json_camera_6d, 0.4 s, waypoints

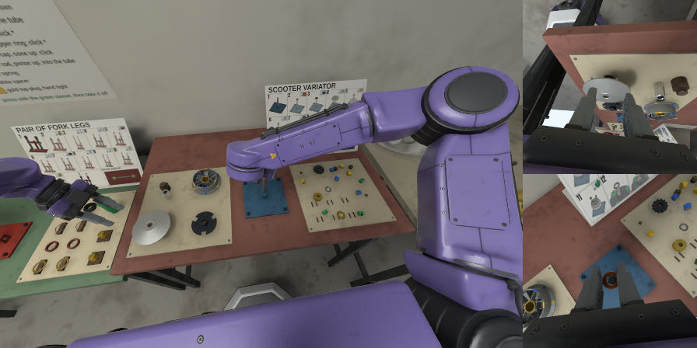R 13 -13 572, 22 7 97, 93 30 -23, 25. L -441 122 536, 57 55 61, 12 -79 60, 40. Base. Head -9 53. Camera 605, 0 -61 -80
{"right": {"position": [0.013, -0.013, 0.572], "rotation": [0.304, -0.953, 0.002, 0.928, 0.296, -0.228], "gripper": 0.025}, "left": {"position": [-0.441, 0.122, 0.536], "rotation": [-0.812, 0.270, 0.518, 0.121, -0.789, 0.602], "gripper": 0.040}, "base": [0.000, 0.000, 0.000], "head": [-0.150, 0.919]}

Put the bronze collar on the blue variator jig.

{"right": {"position": [0.013, 0.023, 0.620], "rotation": [0.304, -0.953, 0.002, 0.928, 0.296, -0.227], "gripper": 0.001}, "left": {"position": [-0.441, 0.121, 0.536], "rotation": [-0.812, 0.269, 0.518, 0.121, -0.789, 0.602], "gripper": 0.040}, "base": [-0.001, 0.000, 0.001], "head": [-0.150, 0.919]}
